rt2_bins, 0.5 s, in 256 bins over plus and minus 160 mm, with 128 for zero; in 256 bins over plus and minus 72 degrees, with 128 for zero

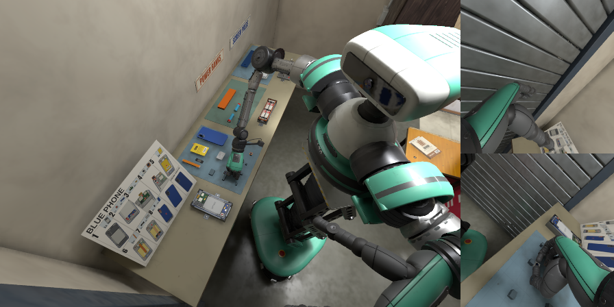R 319 -179 -1, 2 7 -100, 39 92 7, 1, tips 18 34 106, 18 57 108, 6 44 68, -10 40 60, -21 40 54. L 332 321 686, 73 -55 -40, -61 -79 -3, 96, tips 15 12 123, 21 -106 124, 4 -106 125, -13 -107 122, -28 -104 102. Base. Camera 431 342 1000, -8 -55 -83, -98 17 -2

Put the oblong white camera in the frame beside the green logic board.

0 132 131 143 128 125 127 254 128 128 128 128 127 128 128 128 126 128 129 127 128 129 127 128 128 128 128 128 128 0 128 128 128 128 128 128 128 128 128 128 128 128 128 128 128 128 128 128
